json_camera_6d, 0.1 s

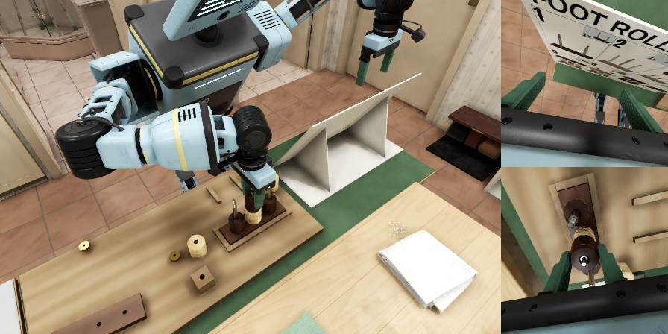R 6 74 748, 2 71 71, -57 -57 59, 40. L 360 -273 901, 2 71 70, -77 46 -44, 110. Base. Camera 702, -2 -71 -71
{"right": {"position": [0.006, 0.074, 0.748], "rotation": [-0.818, 0.419, -0.394, -0.575, -0.571, 0.587], "gripper": 0.040}, "left": {"position": [0.360, -0.273, 0.901], "rotation": [0.637, 0.533, -0.557, -0.771, 0.462, -0.439], "gripper": 0.110}, "base": [0.000, 0.000, 0.000]}

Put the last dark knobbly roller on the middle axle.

{"right": {"position": [0.006, 0.074, 0.748], "rotation": [-0.818, 0.419, -0.394, -0.574, -0.571, 0.587], "gripper": 0.058}, "left": {"position": [0.360, -0.273, 0.901], "rotation": [0.637, 0.533, -0.557, -0.770, 0.462, -0.440], "gripper": 0.110}, "base": [0.000, 0.000, 0.000]}
